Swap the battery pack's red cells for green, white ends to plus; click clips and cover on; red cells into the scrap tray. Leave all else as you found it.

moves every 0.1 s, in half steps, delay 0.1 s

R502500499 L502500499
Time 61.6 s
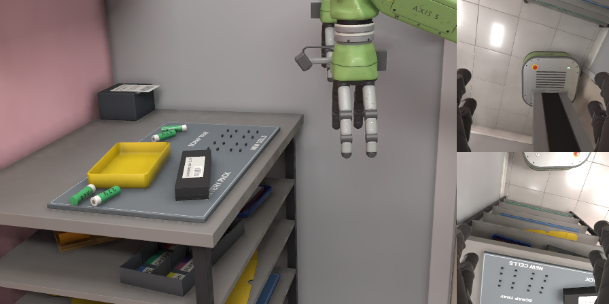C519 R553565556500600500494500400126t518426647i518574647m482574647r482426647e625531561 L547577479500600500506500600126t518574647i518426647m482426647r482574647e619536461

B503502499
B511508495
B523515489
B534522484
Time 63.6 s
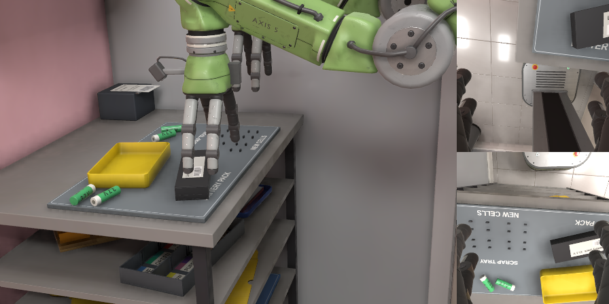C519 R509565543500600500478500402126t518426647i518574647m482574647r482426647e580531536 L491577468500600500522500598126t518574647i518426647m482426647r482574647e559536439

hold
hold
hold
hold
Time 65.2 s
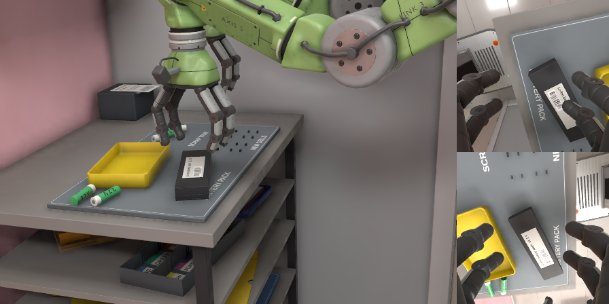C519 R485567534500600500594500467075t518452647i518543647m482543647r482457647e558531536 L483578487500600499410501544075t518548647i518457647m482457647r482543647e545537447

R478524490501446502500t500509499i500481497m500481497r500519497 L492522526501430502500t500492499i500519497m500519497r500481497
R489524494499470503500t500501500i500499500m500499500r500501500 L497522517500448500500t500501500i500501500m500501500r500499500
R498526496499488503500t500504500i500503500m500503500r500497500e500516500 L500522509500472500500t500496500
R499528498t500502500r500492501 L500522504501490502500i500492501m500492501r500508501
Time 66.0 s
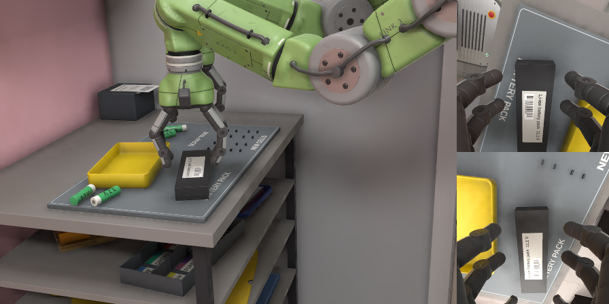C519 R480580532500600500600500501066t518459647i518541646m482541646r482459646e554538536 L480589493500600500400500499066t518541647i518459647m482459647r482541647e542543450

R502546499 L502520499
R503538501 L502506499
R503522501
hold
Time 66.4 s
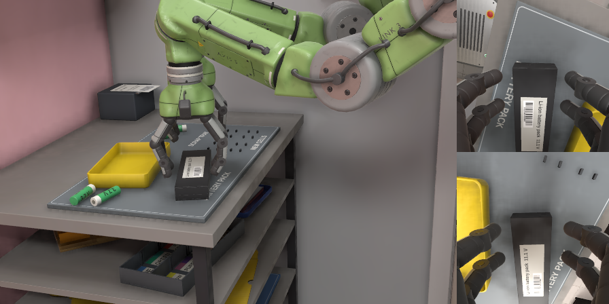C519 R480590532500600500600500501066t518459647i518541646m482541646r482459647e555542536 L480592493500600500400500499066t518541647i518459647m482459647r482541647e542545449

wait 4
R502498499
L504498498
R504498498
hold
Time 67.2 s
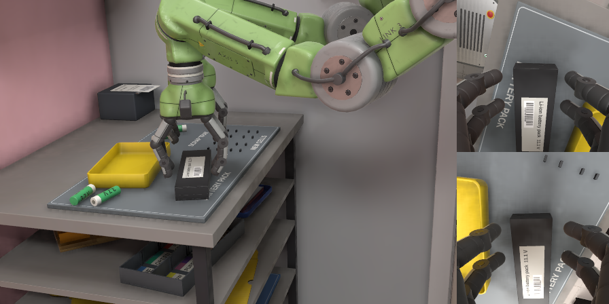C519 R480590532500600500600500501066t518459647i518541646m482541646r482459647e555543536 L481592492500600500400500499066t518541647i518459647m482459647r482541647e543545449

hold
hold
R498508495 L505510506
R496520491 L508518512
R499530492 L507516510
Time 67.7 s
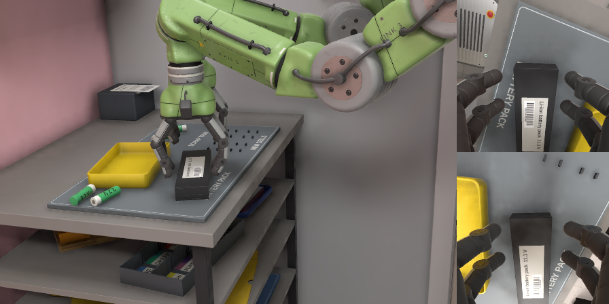C519 R480590532500600500600500501066t518459647i518541646m482541646r482459647e555543536 L481593493500600500400500499066t518541647i518459647m482459647r482541647e543546449

R500536496
R502534499
R502530499
R502518499
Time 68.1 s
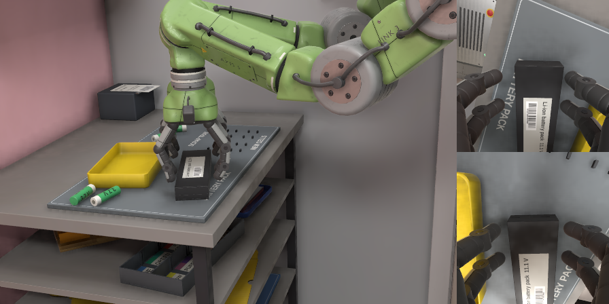C519 R479598531500600500600500501066t518459647i518541646m482541646r482459647e555546535 L481595494500600500400500499066t518541647i518459647m482459647r482541647e543547450

hold
hold
Rt500503500i500497500m500497500r500503500
Rt500508500i500492500m500492500r500508500
Rt500512500i500488500m500488500r500512500
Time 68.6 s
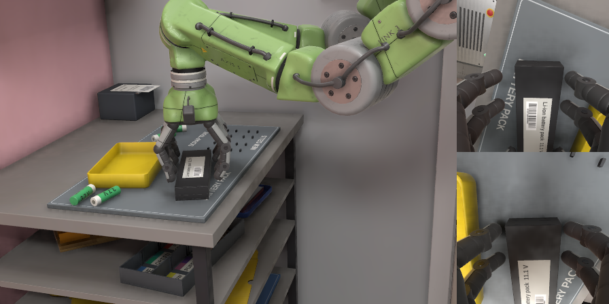C519 R479600531500600500600500501064t518460647i518540646m482540646r482460647e556547535 L481595494500600500400500499066t518541647i518459647m482459647r482541647e543547450

Rt500511500i500488500m500488500r500512500
Rt500510498i500483497m500483497r500516497
Rt500527490i500459484m500460484r500539484
Rt500542480i500442467m500442467r500556468
Rt500543479i500442465m500442465r500557466
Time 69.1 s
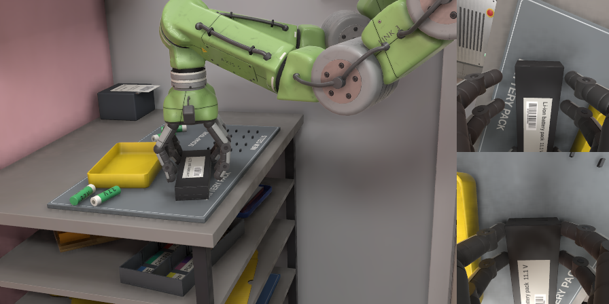C519 R479600531500600500600500501052t518466647i518535647m482535647r482466647e556547535 L481595494500600500400500499066t518541647i518459647m482459647r482541647e543547450

Rt500542480i500442466m500442466r500556467
Rt500541480
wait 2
R504498498
R510496489
R514496478
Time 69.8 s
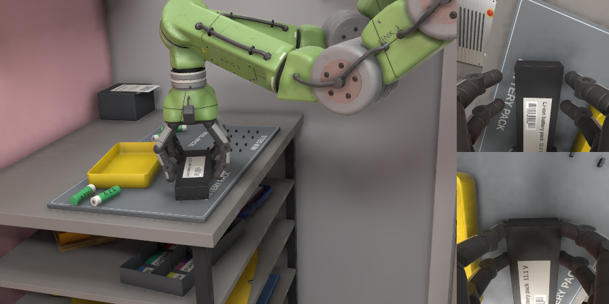C519 R480600530500600500600500501051t519468646i518534646m482534646r482467646e556547535 L481595494500600500400500499066t518541647i518459647m482459647r482541647e543547450

R512498482
L504498498
hold
R502498499
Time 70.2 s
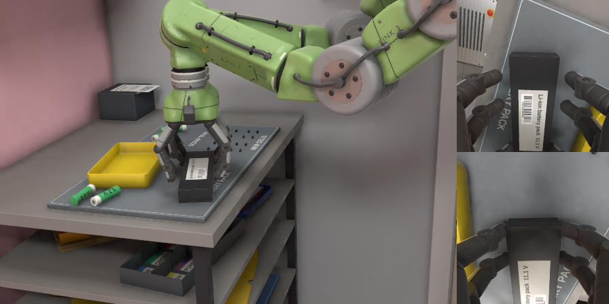C519 R481600528500600500600500501051t518468646i518534646m482534646r482467646e557547535 L482595494500600500400500499066t518541647i518459647m482459647r482541647e543547450

hold
L501506506
L501516513
L502524510
L503530503
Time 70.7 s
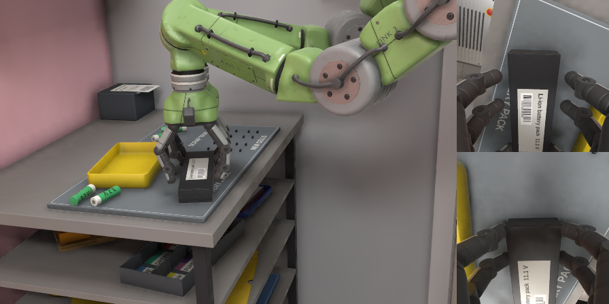C519 R481600528500600500600500501051t518468646i518534646m482534646r482467646e557547535 L481596496500600500400500499066t518541647i518459647m482459647r482541647e542547450

L502530499502502499500
L502526499
L502516499
hold
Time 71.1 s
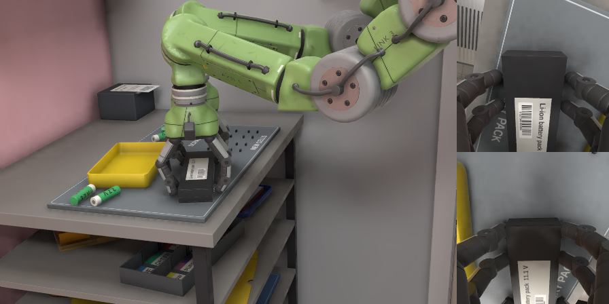C519 R481600528500600500600500501051t518468646i518534646m482534646r482467646e557547535 L481603496500600500400500500067t518541647i518459647m482459647r482540646e543549450

Lr500501500
Lt500497500i500503500m500503500r500497500
Lt500492500i500508500m500508500r500491500
Lt500488500i500512500m500512500r500488500
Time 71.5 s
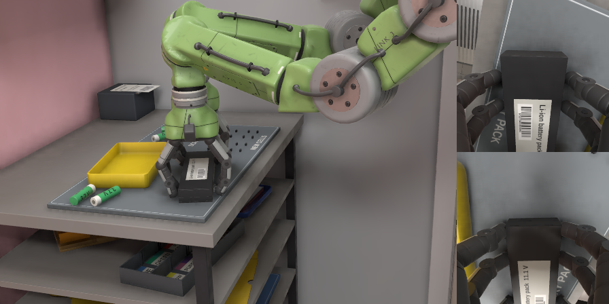C519 R481600528500600500600500501051t518468646i518534646m482534646r482467646e557547535 L481603496500600501400500500063t518538647i518460647m482460647r482540646e542549450

Lt500495499i500509499m500509499r500491499
Lt500481495i500529492m500528492r500471492
Lt500465486i500549478m500549477r500452478
Lt500457479i500558467m500558466r500443467
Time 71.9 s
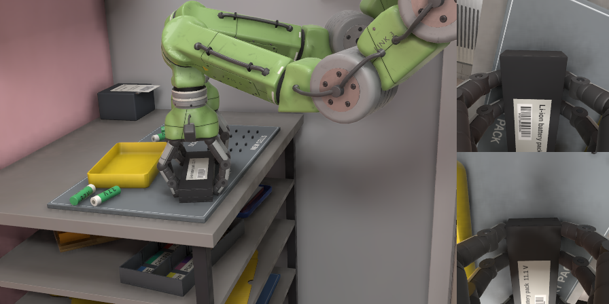C519 R481600528500600500600500501051t518468646i518534646m482534646r482467646e557547535 L481603496500600501400500500053t518534646i518466646m482466646r482534646e542550450

Li500557468m500557467r500444468
Lt500459480
Lt500459481r500445469
hold
R502496499 L504504498
R502492499 L504510498
R502488499 L504516498
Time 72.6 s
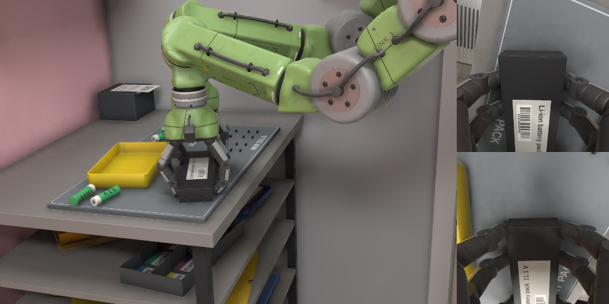C519 R481600528500600500600500501050t518468646i518534646m482534646r482468646e557547535 L481603496500600501400500500051t519532646i518466645m482466646r482532645e542550450

R502484499 L504518498
R500482500
R500482500
R501490502
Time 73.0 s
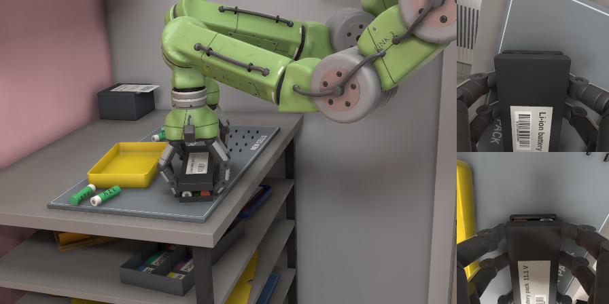C519 R481596528500600500600500501050t519468646i518534646m482534646r482468646e557545535 L481603496500600500400500500051t519532646i518466645m482466645r482532645e542550450

R498492501
hold
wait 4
R498502501
hold
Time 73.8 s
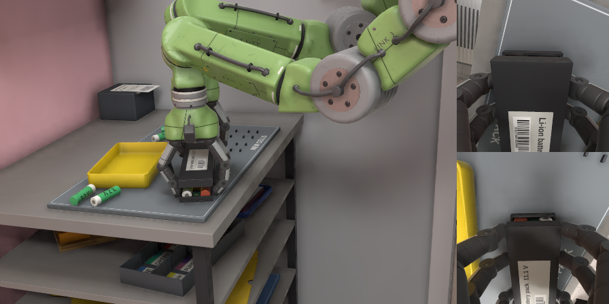C519 R481595528500600500600500501050t519468646i518534646m482534646r482468646e557545535 L481603496500600500400500500051t519532645i518466645m482466645r482532645e542550450

R498500501
hold
hold
R500492515
R500486535 L503516497
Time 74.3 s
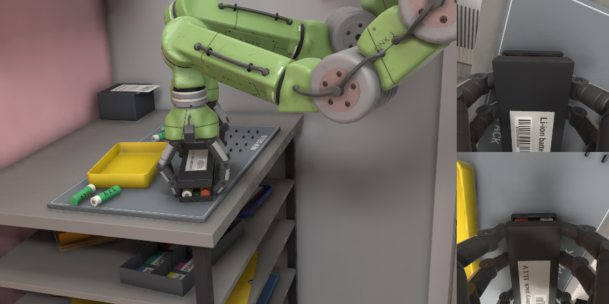C519 R481596528500600500600500501050t519468646i518534646m482534646r482468646e557545535 L481603496500600500400500500051t519532645i518466645m482466645r482532645e542550450

R500486568 L503508497
R501492596500502500500 L504498498t500468488i500547480m500547480r500455480
R514496614500508500500 L504496498t500489498i500518497m500518497r500483497
R529496619500516500500 Lt500501500i500500501m500500501r500500501
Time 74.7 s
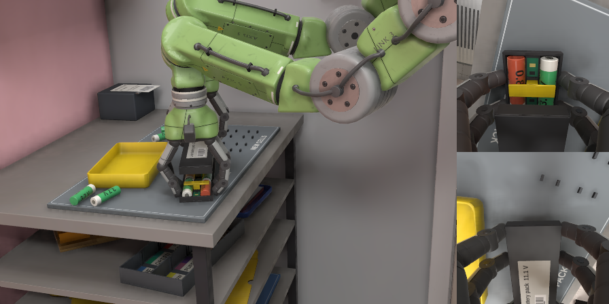C519 R481593541500600500600500501050t519468646i518534646m482534646r482468646e557545538 L481603496501600500400501500051t519532646i518466645m482466646r482533645e542550450

R541496617500524500500 Lt500501500i500499500m500499500r500501500
R549498616502526499500 Lt500501500i500499500m500499500r500501500
R550500613502526499500 Lt500501499i500499499m500499499r500501499
R546504604502526499500 Lt500505500i500496500m500496500r500505500
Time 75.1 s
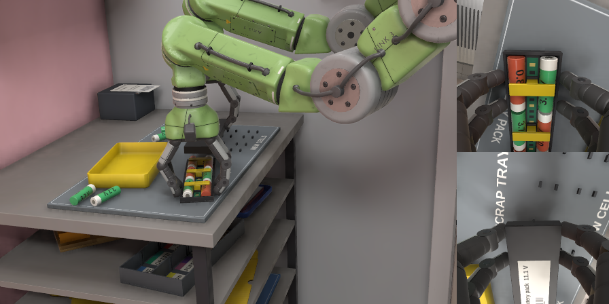C519 R489593569500600499599500484050t519468646i518534646m482534646r482468646e561545544 L482603496500600500400500500057t519535646i518463646m482463646r482536646e543550450

R535514579502522499500 Lt500508500i500493500m500494500r500508500
R522522549502516499500 L499496498t500506501i500495501r500507501
R512526527 L501482497i500498500m500497500r500503500
R508528514 L501466497500496500500t500496500i500504500m500503500r500496500
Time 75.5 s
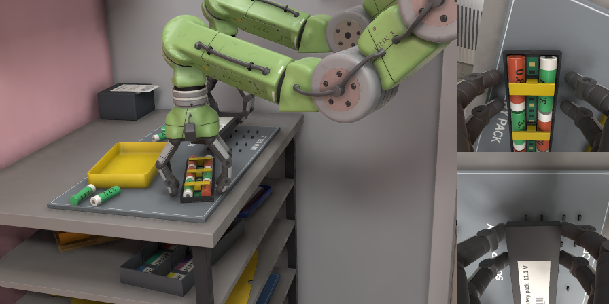C519 R495596583500600499596500471050t519468646i518534646m482534646r482468646e561546546 L481603496500600500400500500069t519542646i518458646m482458646r482542646e543549450

R505528506503500501500 L501462497500486500500t500490500i500510500m500510500r500490500
R503526503t500532488i500452478m500453478r500545479 L501470497500470500500t500488500i500512500m500512500r500488500
R503516501t500511497i500482496m500482496r500517496 L498482496500442500500t500488500i500512500m500512500r500488500
Rt500499500i500500501m500500501r500500501 L494490496500420500500t500488500i500512500m500512500r500488500
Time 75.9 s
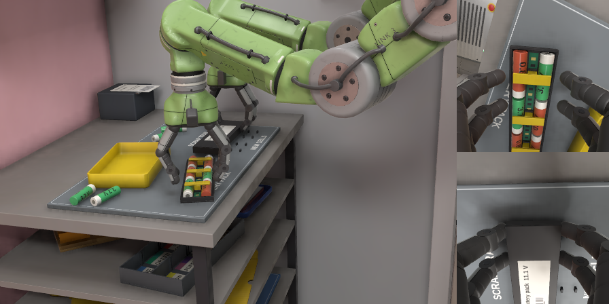C519 R496602586500600500595500470051t519468646i518534646m482534646r482467646e562549546 L481595496500600500401500484050t519532646i518467647m482467646r482533646e542548450

Rt500499500i500501500m500501500r500499500 L490496493500410500500t500489500i500512500m500512500r500488500
Rt500499500i500501500m500501500r500499500 L490500491500408500500t500496499i500507499m500507499r500493499
Rt500499500i500501500m500501500r500499500 L490500493500406500500t500482493i500526490m500526490r500474490
R502496499t500495500i500505500m500505500r500495500 L491498495500406500500t500498500i500503500m500503500r500497500
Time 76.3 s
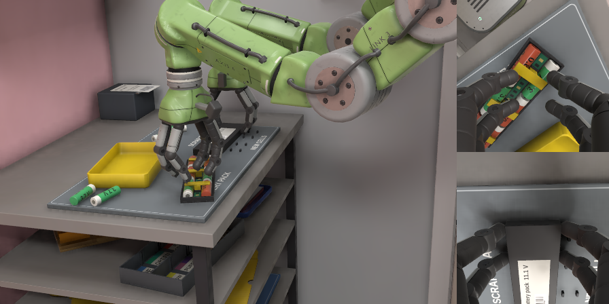C519 R496603586500600500595500470056t519465646i518537647m482537647r482465646e562549546 L479595495500600500425500433028t519521646i518478646m482478646r482522646e541550451

R502480499t500492501i500507500m500507500r500492500 L493498494499410498500t500491497i500514495m500514495r500486495
R502464499i500505500m500505500 L493500494500418500500t500482492i500525487m500525487r500475487
R501458497t500497500r500496500 L496500495500438500500t500504502i500493503m500493503r500507503
R501460497r500499500 L498500496500458500500t500510505
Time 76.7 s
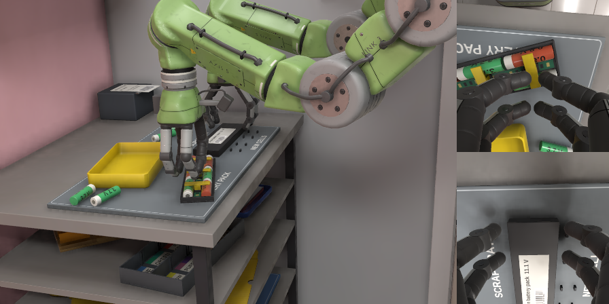C519 R496598586500600500595500470069t519457647i518543647m482543647r482458646e561547546 L477595494500600500487500401000t519508642i518497640m482495641r482505641e539552452

R504474498 L499498498500480500500r500514505
L501498497r500507502
L501500497500500500500
L502500499
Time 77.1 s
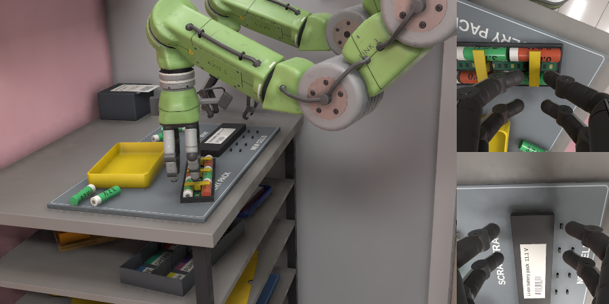C519 R496594586500600500595500470069t519458646i518543647m482543647r482457646e561545546 L477595494500600500500500400021t519518647i518482646m482482646r482518646e538552452

hold
hold
hold
R503498497
hold
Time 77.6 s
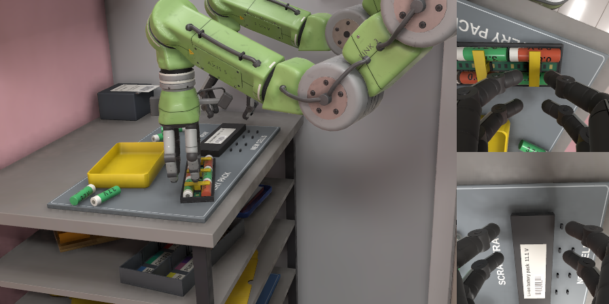C519 R496594586500600500595500470069t519458646i518543647m482543647r482457646e561545546 L477595494500600500500500400022t519519647i518481647m482481646r482518646e538553452

hold
R501498497
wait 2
Rt500498501i500501500m500502500r500499501
Rt500491503i500509502m500509502r500491502
Rt500483503i500520502m500520502r500480502
Rt500474500i500527500m500527500r500473500
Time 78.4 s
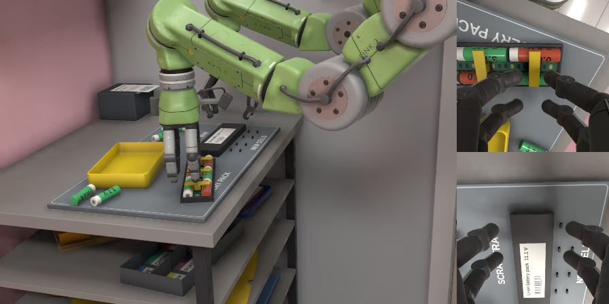C519 R496593586500600500595500470080t519452648i518547648m482548648r482452648e561545546 L477595494500600500500500400022t519519647i518481647m482481646r482518646e538553452

Ri500523498m500523498r500477498
Rt500485497
hold
Rt500497499
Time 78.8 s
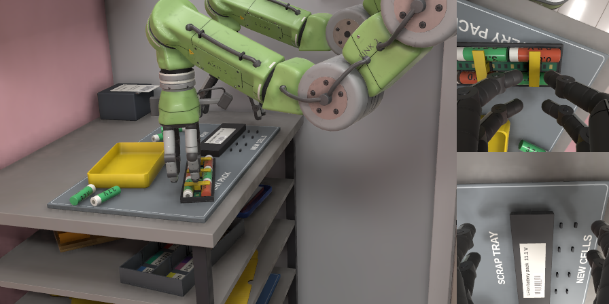C519 R496593586500600500595500470126t519427647i518573647m482573647r482427647e561545546 L477595494500600500500500400022t519519647i518481647m482481646r482518646e538553452

hold
R497498488500498500500t500511500i500495500m500494500r500505500 L504504498
R489498470500492500500t500513500i500489500m500489500r500511500 L506514499500498500500
R477498443500484500500t500512500i500489500m500489500r500511500 L506524499
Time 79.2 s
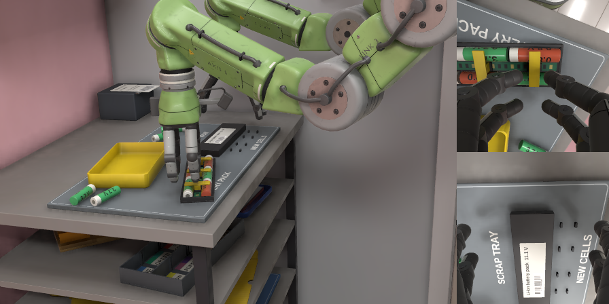C519 R496593585500600500596500471126t519428647i518573647m482573647r482427647e561545546 L477595494500600500500500400022t519519647i518481647m482481646r482518646e539553452

R464498415500476500500t500507499i500490499m500490499r500510499 L504526498
R457498399500470500500t500506500i500490499m500490499r500510499e487506482 L501520497t500495500i500505500m500505500r500496500e502504499
R455500393500470500500t500505500i500490500m500490500r500511500 L501510497
R460500406498474501500t500505500i500488500m500489500r500512500 Lt500495500i500505500r500496500
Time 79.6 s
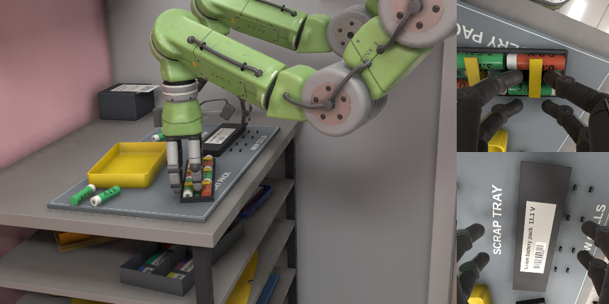C519 R489593569500600500599500486101t519442646i518558647m482558647r482442647e560546543 L478600494500600500501500400020t519518647i518482647m482482647r482518646e539554451

R472500432498480501500t500506500i500488499m500488499r500513498 Lt500499500i500505500m500505500r500495500
R485498461498488501500t500507500i500489496m500489496r500512495 Li500505500m500505500
R495498485t500508500i500488489m500488490r500513488 Li500505500m500505500r500495500
Rt500508499i500487485m500487485r500513486 Li500500499m500505500r500495500
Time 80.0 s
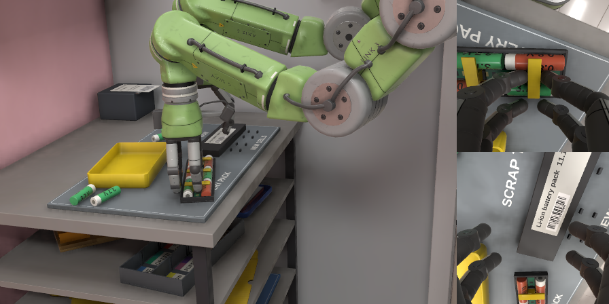C519 R482593554500600501600500501079t519449647i518544645m482544646r482457645e557546540 L478601494500600500501500400012t519515647i518487647m482488647r482513646e540554451

Rt500508495i500489488m500489488r500511489 Li500499499m500505500r500495500
Rt500509492i500490494m500490493r500510495 Lm500505500r500495500
Rt500509488i500490498m500490498r500509498 Lt500498500i500501500m500501500r500499500
Rt500511488i500488499m500489499r500511499 Lt500493497i500510497m500508496r500492496
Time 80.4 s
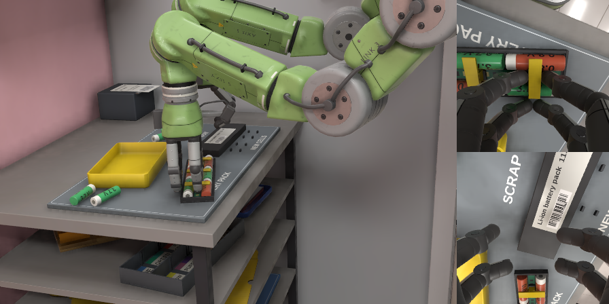C519 R482593554500600500600500501054t519460642i518530631m482530631r482472631e557545540 L478601494500600500501500400012t519515647i518487646m482493647r482508647e540554451

Rt500510492i500494500m500495500r500505500 Lt500492497
Rt500508496i500495500m500495500r500505500 L503500501498500501500m500508496r500492496
Rt500506499i500497500m500496500 L502500504483500501500t500492497i500510496m500509496r500491496
Rt500505500 L502504505468500501500t500491497i500511496m500510496r500490496
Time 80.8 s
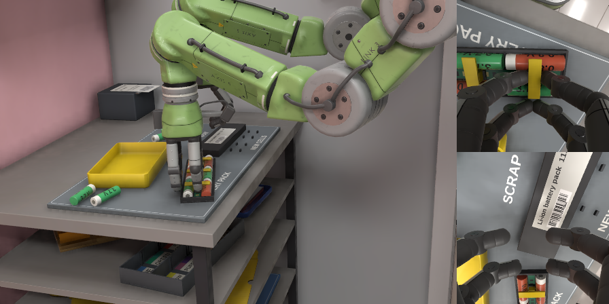C519 R482593554500600500600500501032t518472631i518520631m482521631r482480631e557545540 L478601494500600500501499400009t519514647i518489646m482494646r482506646e540554451

Rt500507500m500498500e498498501 L501506506459500501500t500490496i500512495m500511494r500489495e470484546
Rt500506500 L501510506456500500500t500488495i500512496m500513494r500488494
Rt500503500 L502512504456500500500t500486494i500513495m500514493r500486493
Rt500502498i500494497m500494497r500506497 L503512501461500500500t500483493m500515493r500485493
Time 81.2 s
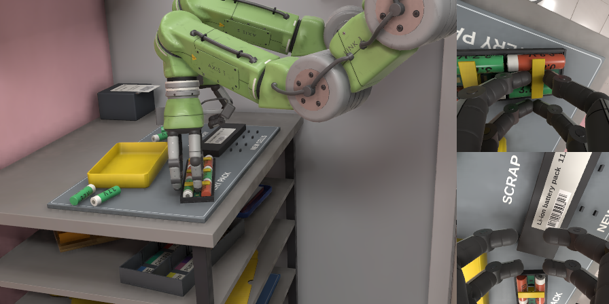C519 R483593554500600500600500501021t519481631i518518631m482518631r482482631e557545540 L478601495500595470501470405010t519517648i518491644m482495646r482506646e533549463

Rt500502500i500500499m500500499r500501500 L501510497476500500500t500482492i500512496m500516492r500484492e483476531
Ri500501500m500501500r500499500e498502501 L501508493t500481492i500513496m500517491r500483491
L502502490513500501500t500480491i500514495m500518490r500482490
L503496488531500501500t500479491i500516494m500519489r500481490
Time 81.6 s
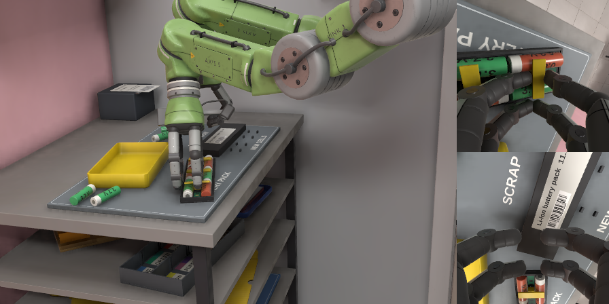C519 R482593554500600500600500501018t519482630i518516629m482516629r482484630e557545540 L478601496501590457501457410009t519516648i518491644m482495646r482506646e530545467

L502492486540500502500t500479490i500518493m500521488r500480489
R501498497 L503488488542500501500i500521490m500522488r500479488
L502486490542500501500i500524488m500523487r500477487
L501484493538500503500t500482491i500527486m500524486r500476486
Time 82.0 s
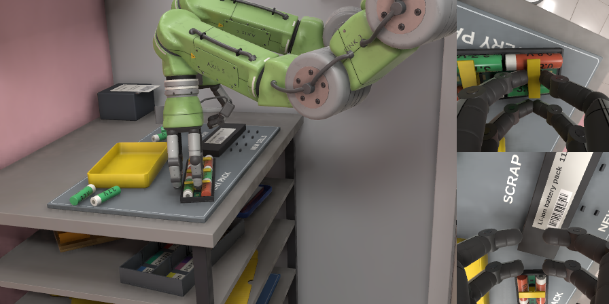C519 R482593554500600500600500501019t519483630i518517630m482517630r482482630e557546540 L478600494501598482501482402008t519512646i518489646m482495646r482506645e536551457

L502490495525500502500i500528485m500525485r500475485
Lt500481490i500529484m500526484r500474484
hold
hold
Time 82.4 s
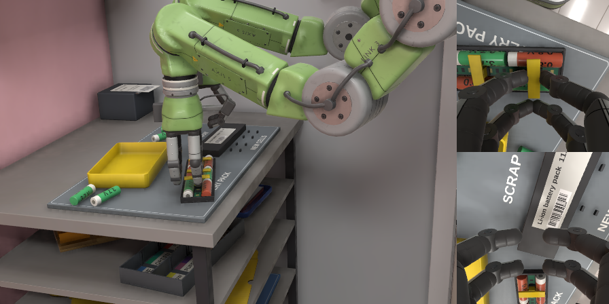C519 R482593554500600500600500501019t519483630i518517630m482517630r482482630e557546540 L478598494500600501501501400007t519512646i518489646m482496645r482506645e540554451

hold
R504498479501500502500 L502484499
R505498456500500504500r500501500 L499470494
R507498427501500506500 L488474464
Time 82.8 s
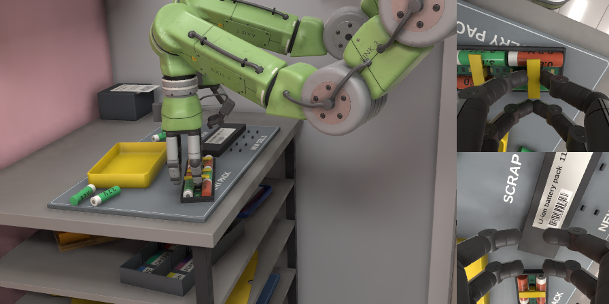C519 R482593553500600500600500501019t519483630i518517630m482517630r482482630e557546540 L478597494500600500501500400007t519512646i518489646m482496645r482506645e539554451

R508498400500500509500 L475488428
R510500384500500509500 L464496404
R509500378498500510500 L461498397t499479489i500532481m500528481r500471482
R508500376498500510500 L461500402t499475486i500537476m500533476r500467477
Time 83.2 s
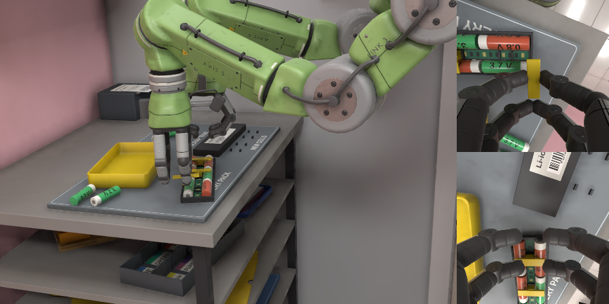C519 R483593534494600501600506501019t519483631i518517630m482517630r482483630e563546536 L473593482500600501501501400007t519512646i518489646m482496645r482506645e539552448

R508500376499500512500 L465500412t500472484i500540473m500536473r500464474
R510500380498500510500 L475500434t500472483i500540472m500537472r500463472
R510502386498500510500 L486500458t500471482i500541470m500538471r500462471
R509510413499500507500 L494498481t500473484i500539473m500536474r500464474
